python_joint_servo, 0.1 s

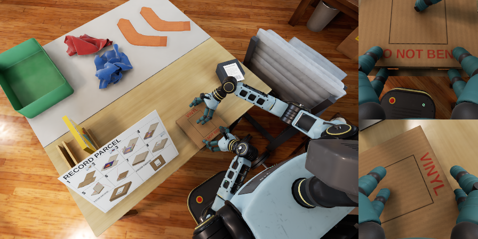R joints 31 25 -39 83 74 -70 44, 504 -44 846, 5 69 -72, 96 -24 -16, 87, tips 19 -52 131, 19 52 131, -19 63 128, -19 -53 131. L joints -5 -4 -62 105 -44 -88 152, 356 -49 830, 66 9 -74, 13 -99 0, 94, tips 19 54 130, 19 -56 130, -19 -53 131, -19 55 132. Torso joints 720. Base. Camera 192 272 1789, 33 -21 -92, -53 -85 1
right.servo_j([0.550, 0.443, -0.682, 1.456, 1.299, -1.226, 0.764])
right.gripper.move(0.087)
right.move_thumb(0.019, -0.052, 0.131)
right.move_index(0.019, 0.052, 0.131)
right.move_middle(-0.019, 0.063, 0.128)
right.move_ring(-0.019, -0.053, 0.131)
left.servo_j([-0.083, -0.064, -1.076, 1.837, -0.771, -1.528, 2.656])
left.gripper.move(0.094)
left.move_thumb(0.019, 0.054, 0.130)
left.move_index(0.019, -0.056, 0.130)
left.move_middle(-0.019, -0.053, 0.131)
left.move_ring(-0.019, 0.055, 0.132)
torso.move(0.720)
base.move(0.000, 0.000, 0.000)

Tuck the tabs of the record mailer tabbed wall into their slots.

right.servo_j([0.533, 0.453, -0.684, 1.488, 1.286, -1.221, 0.805])
right.move_middle(-0.019, 0.014, 0.128)
right.move_ring(-0.019, -0.049, 0.132)
left.servo_j([-0.058, -0.092, -1.023, 1.821, -0.699, -1.552, 2.630])
left.gripper.move(0.079)
left.move_thumb(0.018, 0.054, 0.130)
left.move_index(0.019, -0.053, 0.131)
left.move_middle(-0.019, -0.049, 0.132)
left.move_ring(-0.019, 0.046, 0.132)
